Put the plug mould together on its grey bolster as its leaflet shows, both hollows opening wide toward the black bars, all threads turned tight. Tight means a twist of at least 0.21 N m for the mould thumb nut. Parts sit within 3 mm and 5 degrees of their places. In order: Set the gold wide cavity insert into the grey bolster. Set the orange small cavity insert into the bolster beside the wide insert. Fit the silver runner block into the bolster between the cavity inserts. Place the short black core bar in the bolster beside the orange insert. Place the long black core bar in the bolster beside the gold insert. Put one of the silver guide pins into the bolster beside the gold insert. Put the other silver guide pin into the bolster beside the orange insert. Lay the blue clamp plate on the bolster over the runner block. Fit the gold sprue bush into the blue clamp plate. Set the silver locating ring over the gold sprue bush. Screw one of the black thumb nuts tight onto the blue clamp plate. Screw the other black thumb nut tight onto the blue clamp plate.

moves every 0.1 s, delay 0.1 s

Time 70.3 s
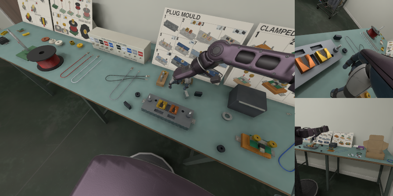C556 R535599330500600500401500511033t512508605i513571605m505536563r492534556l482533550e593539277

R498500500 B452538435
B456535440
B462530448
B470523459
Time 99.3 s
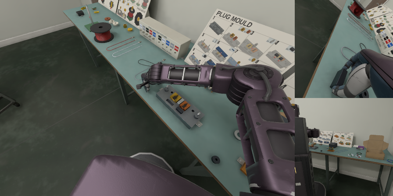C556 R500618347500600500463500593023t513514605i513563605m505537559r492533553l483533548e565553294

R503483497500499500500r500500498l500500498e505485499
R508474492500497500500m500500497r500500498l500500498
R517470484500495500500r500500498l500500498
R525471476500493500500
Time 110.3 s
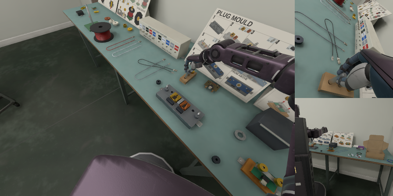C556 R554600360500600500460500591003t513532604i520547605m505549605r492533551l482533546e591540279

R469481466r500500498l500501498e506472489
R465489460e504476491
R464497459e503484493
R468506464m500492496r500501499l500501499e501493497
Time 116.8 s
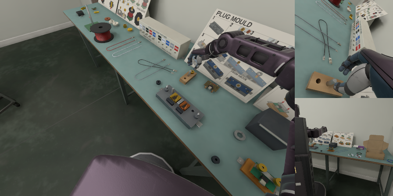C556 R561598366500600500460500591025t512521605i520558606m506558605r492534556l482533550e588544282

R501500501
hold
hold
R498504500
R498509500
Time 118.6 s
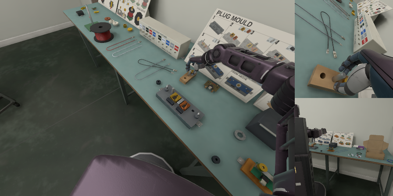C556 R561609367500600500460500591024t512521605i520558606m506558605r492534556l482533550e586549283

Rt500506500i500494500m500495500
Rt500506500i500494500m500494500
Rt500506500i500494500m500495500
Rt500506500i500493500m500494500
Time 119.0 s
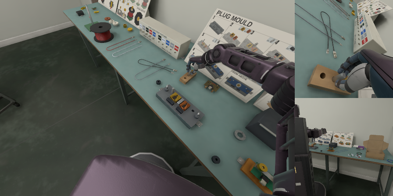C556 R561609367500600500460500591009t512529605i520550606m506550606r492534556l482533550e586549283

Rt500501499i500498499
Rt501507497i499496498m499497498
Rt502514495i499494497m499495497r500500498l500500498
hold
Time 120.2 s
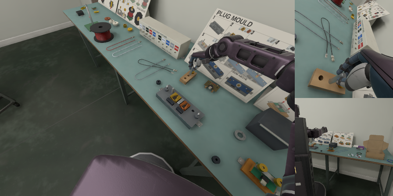C556 R561598361501600500455500590003t512532604i521547606m505548605r492534550l482533545e593541277

R493487448500486500500t502514495i497491497m500493497r500501498e529487466
R492493445499485500500i497492497e527490464
R492497443499485500500l500501499e525496464
R492500443499485500500i498491496m500493496r500501499e523502464
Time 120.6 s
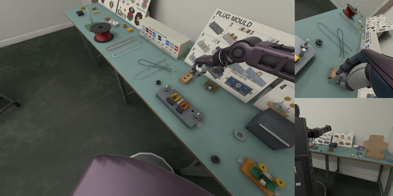C556 R558594340501600500439500579003t512532604i520547606m505548605r492534548l482534543e604537263

R492501444499485501500e521502463
R493503445499485500500
R493508452499487500500
R494514463499490500500
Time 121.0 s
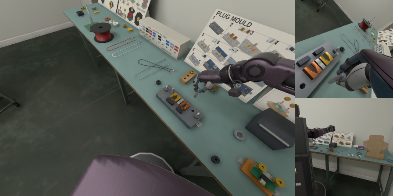C556 R556595318501600501424500565003t512532604i520547605m506548605r492535547l482535543e611539249

R496517477499494500500
R498515490
R499510497
hold
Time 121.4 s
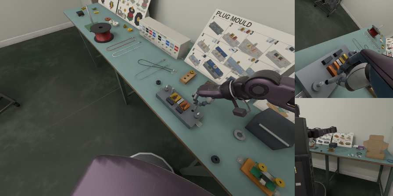C556 R555601310501600500420501560003t512532604i520547605m506548605r492535547l482535543e613542246

R499501500
hold
hold
R498501498504500501500
R498502496507500501500
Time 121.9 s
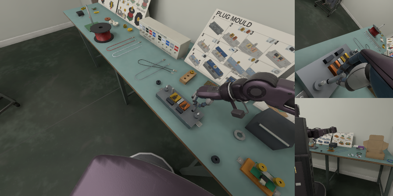C556 R555602310501600500420500560003t512532604i520547605m506548605r492535547l482535543e613543245

R498503496506500501500
R498503499
R498503501
R499502501
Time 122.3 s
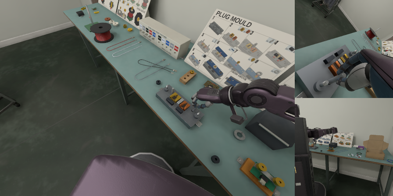C556 R554603309499600507420495560003t512532604i520547605m506548605r492535547l482535543e614544244

R499502501
R499502501
R498502500
R499502500
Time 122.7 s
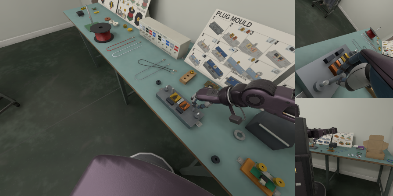C556 R554604309499600507420495559003t512532604i520547605m506548605r492535547l482535543e614545244

R499502499
hold
hold
hold
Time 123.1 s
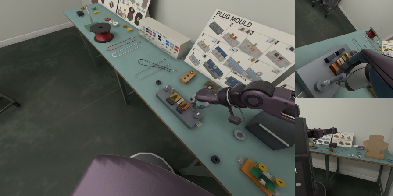C556 R554605309499600507420495560003t512532604i520547605m506548605r492535547l482535543e614545244

R499503500e499497502
R499508500e500500501
R499511500
R499511499
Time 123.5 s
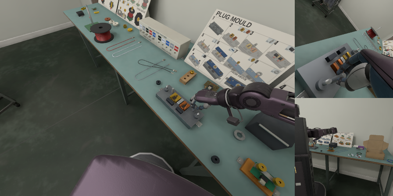C556 R554608309499600507420495560003t512532604i520547605m506548605r492535547l482535543e614545245

R499508499
R498505500
R498503500
Rt503514495r499501499
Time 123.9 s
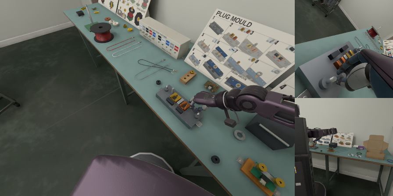C556 R554610309499600507420495560003t512532604i520547605m506548605r492535547l482535543e613547245

R499500499
hold
hold
Rt502507498i499495499m500496499
R499499499t499500500i500499500m500499500
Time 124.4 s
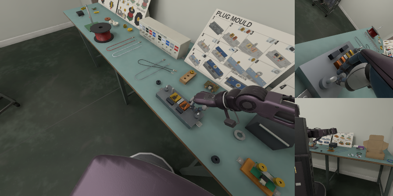C556 R554610309499600507420495560004t512531604i521547605m506548605r491536547l482535543e614547245

Rt500498500i500502500m500502500
Rt500496500i500504500m500504500
Rt501493499i500508499m500508499r500500501l500500501
Rt501494500i499508499m500507499r500498505l501498502
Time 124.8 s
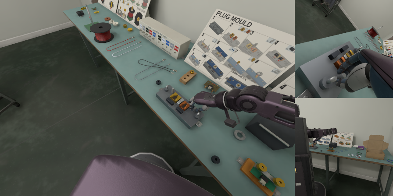C556 R554610309499600507420495560012t512527604i521551605m506553605r491536547l482535543e614547245

Ri499504500m500503500r500499504l501498504
Rr500498504l500499503
Rr500499504
R499496500r500500504l500500503e500495500
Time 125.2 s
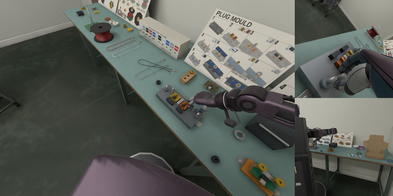C556 R554610309499600507420495560020t513523604i520556605m506556605r491533552l482533546e614547245

R499489500e500488500
R498481500e500481500
R498475500r500500501l500500501e500477500
R499470500e500474499
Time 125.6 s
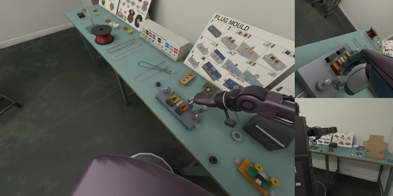C556 R554609309499600507420495560020t513523605i520556605m506556605r491534555l482533549e614546245

R499471500l501500501e500474499
R499476500e501477499
R499478500e500479500
R499477500e501477499
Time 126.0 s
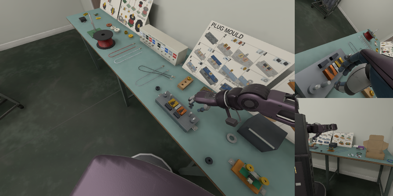C556 R554608309499600507420495560020t513523605i520556605m506556605r491534556l482533550e614546245

R499477500e500477500
R499482500e500479501
R499490500e499487502
hold
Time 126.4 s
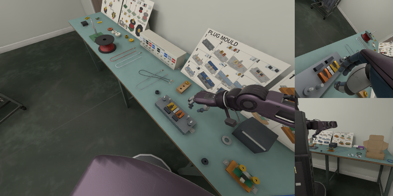C556 R554610309499600507420495559020t513523605i520556605m506556605r491534556l482533550e614547245

hold
hold
hold
Rt500499500i500501500m500501500
R499499500498500500500t500487500i500513500m500513500
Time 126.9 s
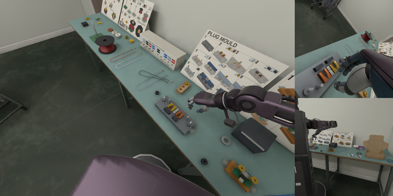C556 R554610309499600507420495560020t513523605i520556605m506556605r491534556l482533550e613547245

R499499500496500500500t500476500i500524500m500524500
R498499500495500499500
R498499500495500499500
hold
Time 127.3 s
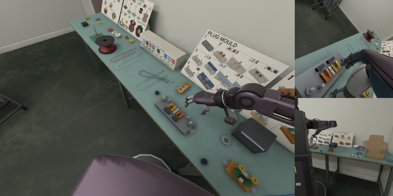C556 R554610309500600501420500560066t513500605i520579606m506579605r491534556l482533550e613546247

R499500500
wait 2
R499499500
B500499500
B498495500
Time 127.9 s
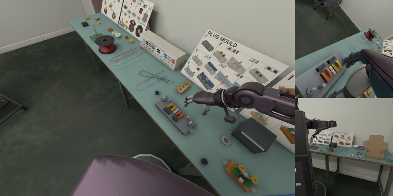C556 R554610309500600500420500560068t513499604i520580605m506580605r491534556l482533550e613546247

B496490501
B494483501
B492478501
B489472502
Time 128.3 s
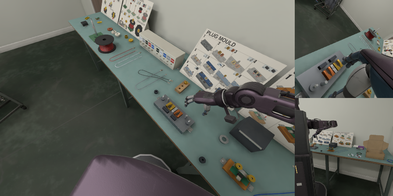C556 R555610309500600500420500560068t513499604i520580605m506580605r491534556l482533550e614546246

B487467502
B486463503
B485458503
B483454503
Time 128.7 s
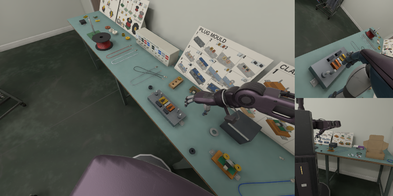C556 R555610309500600500420500560068t513499604i520580605m506580605r491534556l482533550e615546246

B481450503
B480446503
B479443504
B478440504
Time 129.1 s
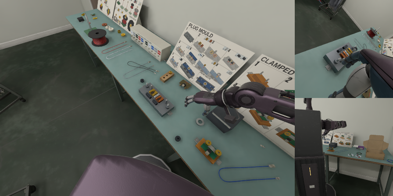C556 R554610309500600500420500560068t513499604i520580605m506580605r491534556l482533550e615546245

B477438504
B477436504
B476434504
B476435504
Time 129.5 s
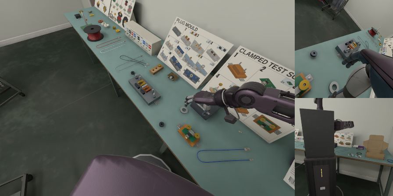C556 R554610309500600500420500560068t513499604i520580605m506580605r491534556l482533550e616546245

B475434504
B476435505
B476435505
B476436504
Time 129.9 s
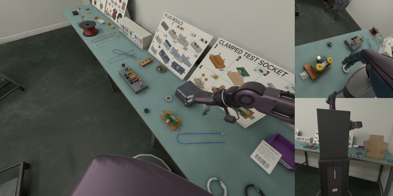C556 R554610309500600500420500560068t513499604i520580605m506580605r491534556l482533550e615546245

B477437504
B478439504
B479443504
B479445503
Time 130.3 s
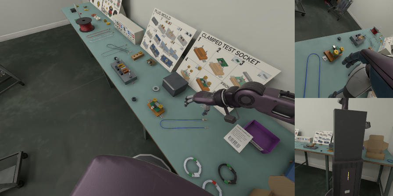C556 R554610309500600500420500560068t513499604i520580605m506580605r491534556l482533550e614546246

B481449503
B483453503
B484457503
B486461503
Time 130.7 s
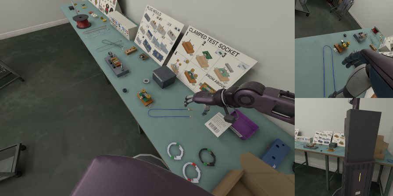C556 R554610309500600500420500560068t513499604i520580605m506580605r491534556l482533550e614546246

B488466502
B489472502
B491477502
B493482501
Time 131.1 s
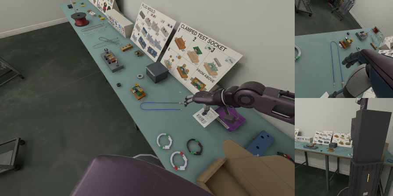C556 R554610309500600500420500560068t513499604i520580605m506580605r491534556l482533550e613546247

B496488500
B498494500
hold
hold
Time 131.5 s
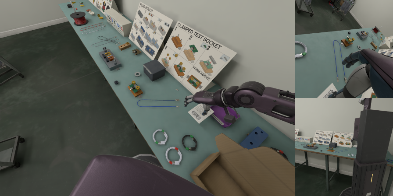C556 R554610309500600500420500560068t513499604i520580605m506580605r491534556l482533550e612546248

hold
hold
hold
R506500500
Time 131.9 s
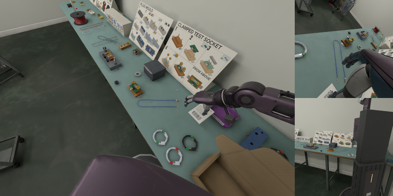C556 R554610309500600500420500560068t513499604i520580605m506580605r491534556l482533550e613546247

R515501501500501500500
R530503501500503500500
R543504500500504500500
R552505498500505500500
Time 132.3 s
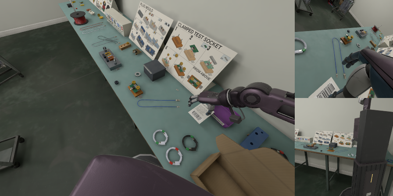C556 R563611309500600500421500562068t513499604i520580605m506580605r491534556l482533550e615548241

R554505496500505499500
R555506494500506499500e505503476
R553506492500506500500
R554506488500507500500
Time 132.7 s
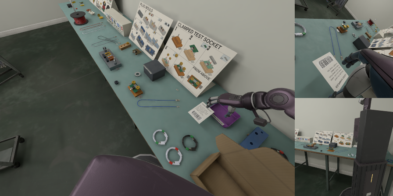C556 R586613308500600500426500568068t513499604i520580605m506580605r491534556l482533550e617550231

R553507484500507499500
R550508479500507499500
R546510474500507499500
R542514469500507500500e500502477
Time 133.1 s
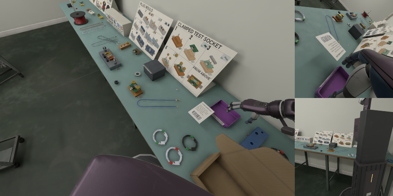C556 R607616300499600500433499574068t513499604i520580605m506580605r491534556l482533550e617553221

R537519466499507500500
R529523465499507499500
R522526466500506499500
R514521474500504499500
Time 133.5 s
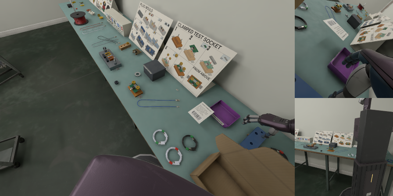C556 R622625287500600500441500581068t513499604i520580605m506580605r491534556l482533550e616555212

R508514483500503500500
R503506492
hold
hold
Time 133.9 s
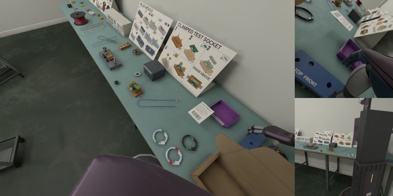C556 R625630280499600500444499583068t513499604i520580605m506580605r491534556l482533550e616555210

hold
hold
hold
R498500501
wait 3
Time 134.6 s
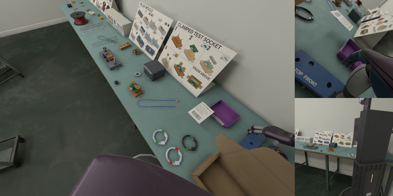C556 R625630280499600500444500583068t513499604i520580605m506580605r491534556l482533550e616555210

R500504499
R501510498500501499500
R501518497
R501523497
R501522498
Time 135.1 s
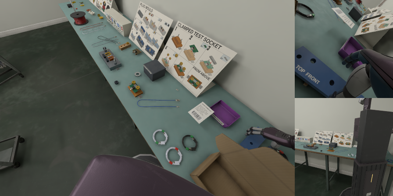C556 R626636280500600500444500583068t513499604i520580605m506580605r491534556l482533550e616558212

R500519499
R499513499
R499507500
hold
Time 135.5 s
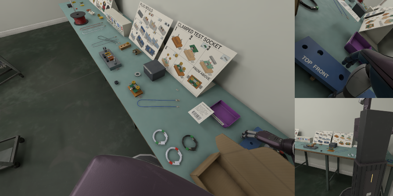C556 R626643279500600500444500583068t513499604i520580605m506580605r491534556l482533550e616561214

R499500500
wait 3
Rt500505500i500496500m500495500
hold
Rt500505500i500496500m500495500
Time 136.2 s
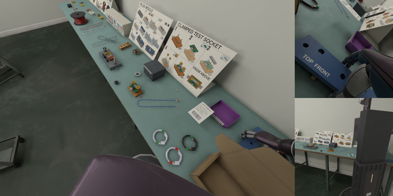C556 R626643279500600500444500583064t513501605i520577605m506577605r491534556l482533550e616561214

Rt500505500i500496500m500495500
Rt500505500i500496500m500495500
Rt500505500i500496500m500495500
Rt500504500i500495500m500498500
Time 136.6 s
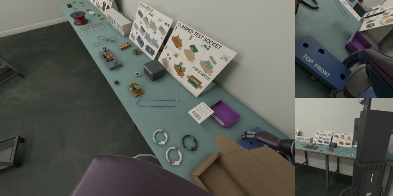C556 R626643279500600500444500583052t513507604i520572605m506571605r491534556l482533550e616561214

Rt500499500m499500500
Rt500507500i500498500m500496500r500500499
Rt501519498i499492499m500490498r500500497l500500498
Rt502531494i499486499m500485497
Rt502532492i499485498m499484496l500500498
R499496500t502533492i499483498m499483496r500500498l501500498
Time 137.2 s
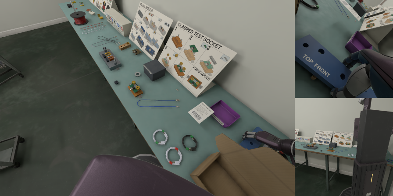C556 R626643279500600500444500583048t513509604i520570605m505570605r491534553l482533548e616561214

R499491500m499482496r500500498
R497481502500502500500r500500498l500500498
R492466505500506500500r500500498l500500498
R486455509500512499500
